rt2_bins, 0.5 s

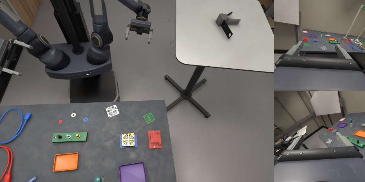R 387 -109 322, 48 87 -7, 79 -46 -41, 110. L 250 401 233, 95 -32 -7, -31 -95 10, 110. Camera 917 275 847, -50 9 -86, 18 98 0

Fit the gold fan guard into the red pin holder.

0 128 128 143 128 128 128 0 128 128 143 128 128 128 0
